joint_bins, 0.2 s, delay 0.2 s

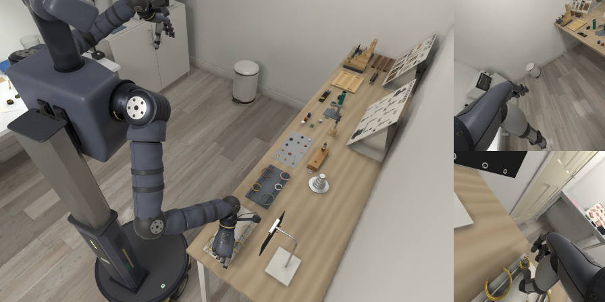R joints -42 16 33 96 8 -96 138, 2 -524 830, -2 0 -100, -97 -25 2, 24, tips 16 20 107, 16 74 108, 6 44 74, -10 40 66, -21 39 60. L joints 78 18 -54 104 46 -112 62, 546 43 1322, 0 0 -100, -100 0 0, 96, tips 15 12 123, 21 -106 124, 4 -106 125, -13 -107 122, -28 -104 102. Torso joints 899. Base. Camera -421 -689 1945, 61 27 -74, 43 -90 3

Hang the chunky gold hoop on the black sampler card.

131 127 129 124 129 129 130 63 128 128 128 128 128 128 128 128 128 128 128 128 128 128 128 128 128 128 128 128 128 128 255 128 128 128 128 128 128 128 128 128 128 128 128 128 128 128 128 128 128 128
